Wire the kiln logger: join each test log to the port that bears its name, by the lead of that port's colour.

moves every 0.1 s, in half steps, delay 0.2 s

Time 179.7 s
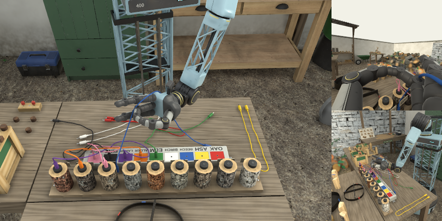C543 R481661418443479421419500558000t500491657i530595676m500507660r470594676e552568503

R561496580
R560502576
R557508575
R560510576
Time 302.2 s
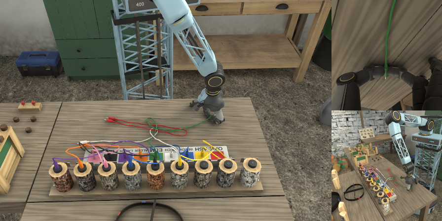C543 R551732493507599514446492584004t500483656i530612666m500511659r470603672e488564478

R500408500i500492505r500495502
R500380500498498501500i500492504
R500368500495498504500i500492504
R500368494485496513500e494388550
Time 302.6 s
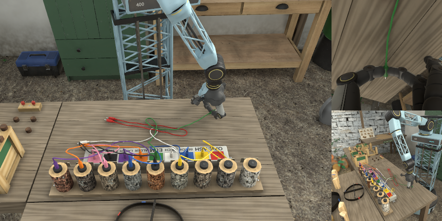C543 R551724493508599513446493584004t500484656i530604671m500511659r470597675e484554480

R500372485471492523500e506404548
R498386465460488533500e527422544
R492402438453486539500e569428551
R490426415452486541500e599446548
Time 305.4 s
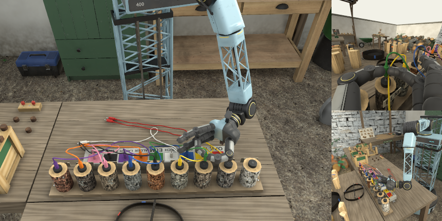C543 R532692404441508420420500559003t500484657i530595676m500511660r470595676e538581491

R497510497
R500508500
R501508502
R501510502
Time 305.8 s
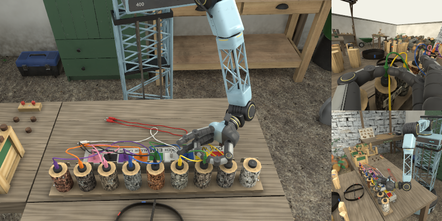C543 R532694403441508420420500560003t500484657i530595676m500511660r470595676e538583491

R502512501
R501514502
R500514500
R500516500
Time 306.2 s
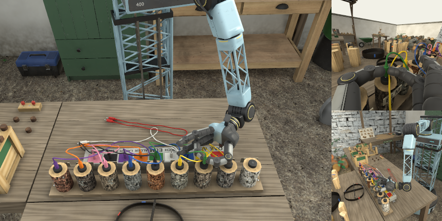C543 R532696404441508420420500559003t500484657i530595676m500511660r470595676e538584491

R501520502
R501522502
R502520499
R500524500
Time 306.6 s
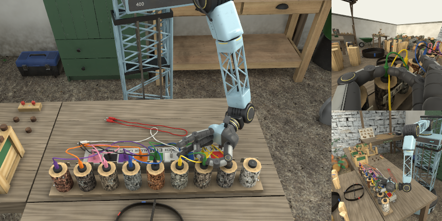C543 R532697404441508420420500559003t500485657i530595676m500511660r470594676e538586491

R501528502
R501502498
R502502499
hold
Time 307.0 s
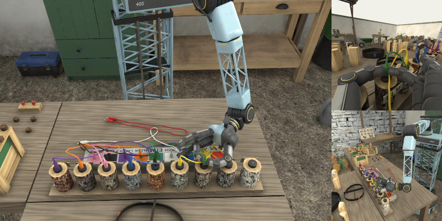C543 R532698404441508420419500559003t500485657i530595676m500511660r470594676e538587491

hold
hold
hold
R501502502
R501500502
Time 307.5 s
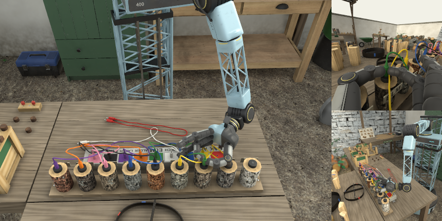C543 R532698404441508420419500559003t500485657i530595676m500511660r470594676e538586491

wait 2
R502498501t500518489i500502499m500470478r500503499
Rt500508495i500514493m500484489r500514493
R502496501t500496499i500521488m500503497r500526484
Rt500492500i500516490m500510499r500523485
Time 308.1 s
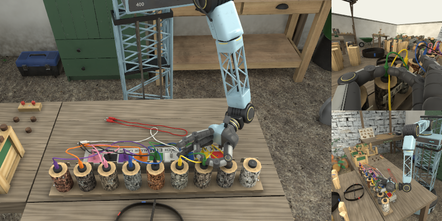C543 R532697404441508420420500559003t500485657i530595676m500511661r470595676e538586491

Rt500491501i500516489m500511500r500519486
R503500503i500512490m500510501r500515487
R516500506t500497501m500504501r500512489
R536496510m500500501r500508492
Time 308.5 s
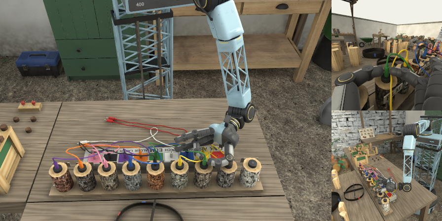C543 R532697404441508420419500559016t500479657i530616664m500519659r470619662e538585491

R570490519m500499500
R594484531m500498500r500502498
R591480555m500498499r500497503
R560480576r500494506
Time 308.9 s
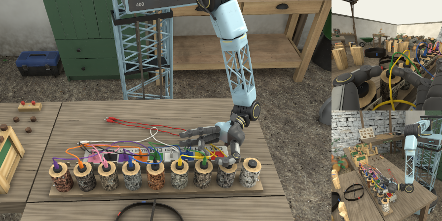C543 R540696406441508420419500559024t500476658i530624657m500523661r470631651e542586493

R492484586503500497500
R431492585510500493500
R393494577519500488500
R385496569529500485500r500499501
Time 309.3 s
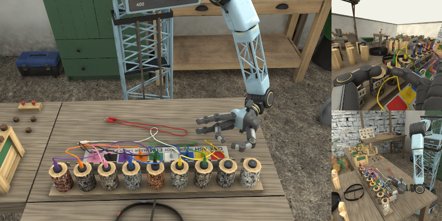C543 R552692421441510420419500559022t500476658i530625657m500521660r470626655e549580498

R386496565541498492500
R389498562552492501500
R394498558560484512500
R399496554564476521500
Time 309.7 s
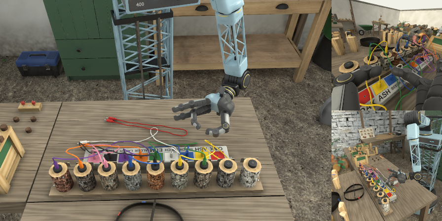C543 R530692436445530422418494557022t500476658i530625657m500521660r470625657e534560493

R402496551563468523500
R404498551562464521500
R404498551562462519500
R407498552559458518500
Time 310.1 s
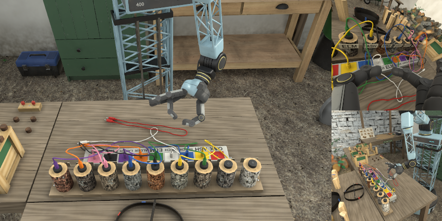C543 R509692448452556432413462531022t500476658i530625657m500521660r470625657e517540493

R406498550556454515500
R406498550553452512500
R406498550553450510500
R408500550550446506500
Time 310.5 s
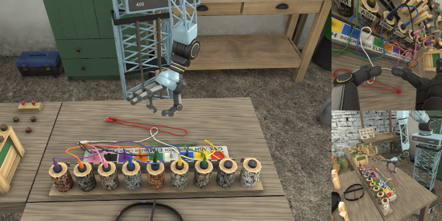C543 R492692458461574445416447489022t500476658i530625657m500521660r470625657e500525497

R408500550547444503500
R406500550544442502500
R405500553538440503500
R405502555533438505500
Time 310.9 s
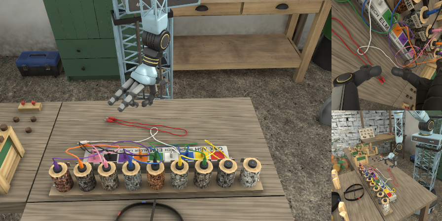C543 R470692471476590465438458434022t500476658i530625657m500521660r470625657e483514502

R402508556523440508500
R400518556515446508500
R411536551510460505500
R429548542506476505500
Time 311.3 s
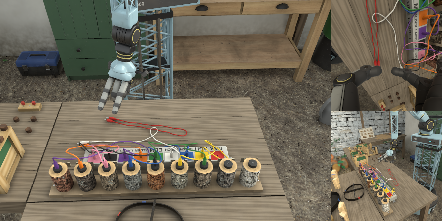C543 R452693481484596478472474408022t500476658i530625657m500521660r470625657e466511505

R461548524501490504500e448550473
R488538508
R500522500500500500500
hold
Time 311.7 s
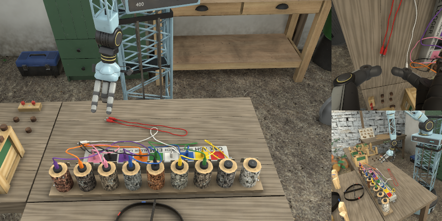C543 R434702492486597480499479402022t500476658i530625657m500521660r470625657e449519501

hold
hold
R508508498500502500500e515508500
R515518496502504499500t500504498i500498503m500495498r500498501e524518491
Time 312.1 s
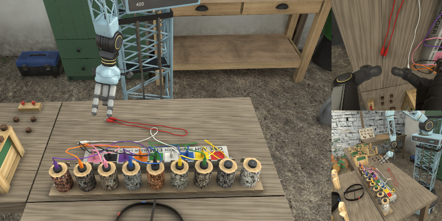C543 R434705492486597480499479402022t500476658i530625657m500521660r470625657e448522499

R523532493506510500500t500502500i500500501m500499500r500499500e533530476
R526542490510518499500t500503499i500499501m500496499r500499501
R524552491512522499500t500506497i500494505m500491496r500496504
R519552492510522499500t500500499i500500499m500499500r500501499
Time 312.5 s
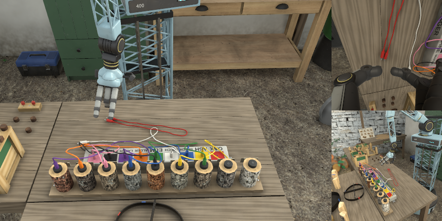C543 R436708491486597481497481402019t500477657i530624657m500519659r470623658e452526497

R513552494508518500500t500499501i500505496m500503502
R509554495506512500500i500505496
R505550496504506501500i500505496
R504542499i500504496
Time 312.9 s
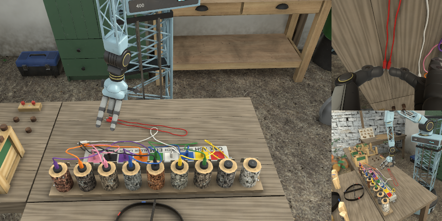C543 R441719490484598491481488403011t500480656i530618663m500515658r470622659e460536489

R502530501
R498518501i500503497
R488508503i500505496
R477502507
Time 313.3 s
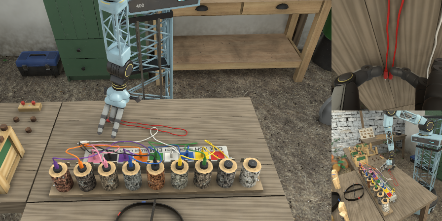C543 R442729489484599495477491403017t500478658i530622659m500519660r470624657e461546484

R471500508i500503497
R471500506
R471500506m500501500
R475500507500502500500
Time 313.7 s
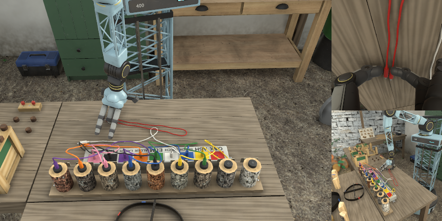C543 R438730490484599495477491403017t500478658i530625657m500519660r470624657e457547485

R491502513500506500500
R509502516500510500500
R518502518500510500500
R518504513500510500500
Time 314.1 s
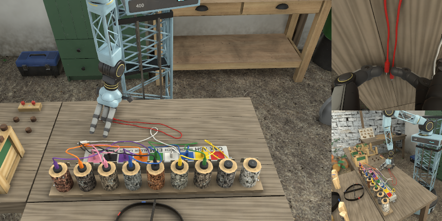C543 R434731492484599495475491404018t500478658i530625657m500520660r470624657e452547486

R510508507500508500500
R504510501500506500500
R501506498
hold
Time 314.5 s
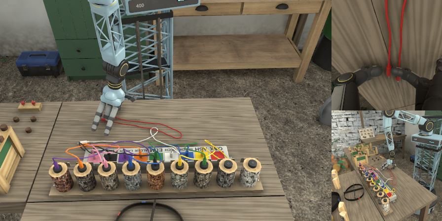C543 R437731495483599496468491406018t500478658i530625657m500520660r470624657e453548485

Rm500499500
hold
hold
Rt500499501
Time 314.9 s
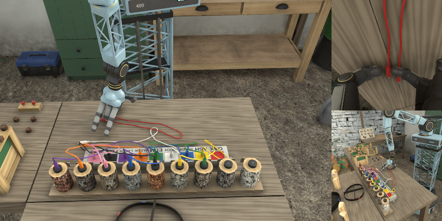C543 R437732495483599496467491406018t500479657i530625657m500520660r470624657e453549485

hold
R497502503
R490498509t500499502
R489498512500498500500
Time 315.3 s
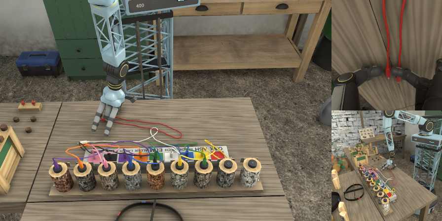C543 R437732495484599496467491406018t500479657i530625657m500519660r470624657e453549485

R492502507
R494506502
hold
hold
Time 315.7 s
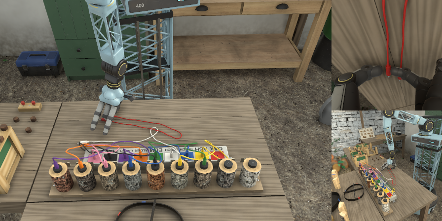C543 R435732497484599496468491406018t500478658i530625657m500519660r470624657e451549485

Rt500499501
hold
R498504501500496500500
R498502501500486500500
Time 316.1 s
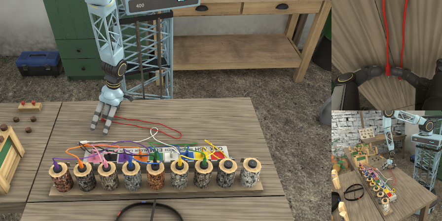C543 R435732497484599497468491406017t500479658i530625657m500519660r470624657e451549485

R498502501498484501500
R500502500498490501500
hold
hold
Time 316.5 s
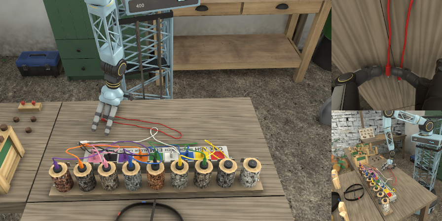C543 R435732497484599496474492404017t500479658i530625657m500519660r470624657e450549485

Rt500502500m500497500
Rt500504500m500495500
hold
Rt500504500m500495500
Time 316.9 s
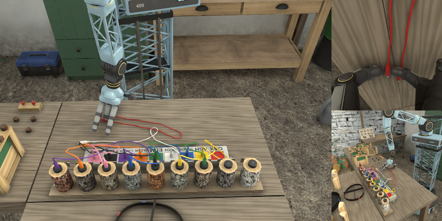C543 R435732497484599495476491403017t500479658i530625657m500519660r470624657e450549485

R500502500t500503500m500495500
Rt500503500m500501500
Rt500504497i500497503m500490494r500498502
Rt500511493i500493506m500478486r500496504
